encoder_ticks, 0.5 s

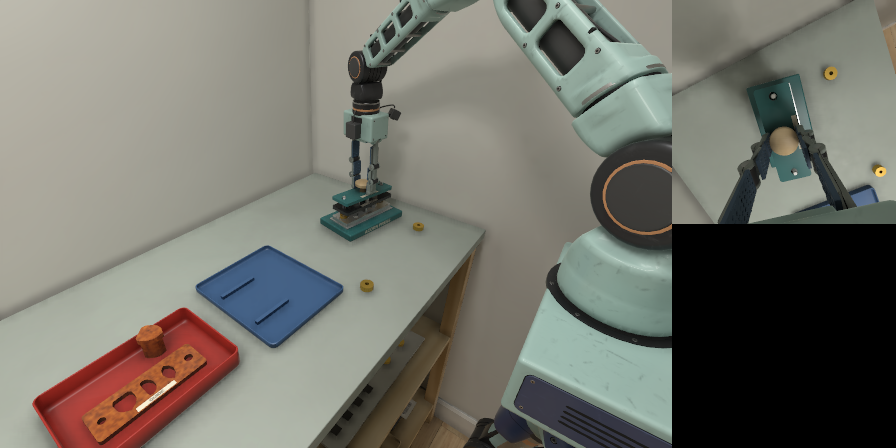R joints 29 50 5 75 -6 56 79, 565 -268 113, -2 -1 -100, -98 20 1, 41. Torso joints 433. Base. Camera 98 471 514, 51 -68 -52, -80 -61 1
2378,2613,2102,2907,1985,2683,2941,41,433,0,0,2048

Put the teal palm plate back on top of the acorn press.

2378,2621,2103,2906,1985,2676,2938,58,433,0,0,2048
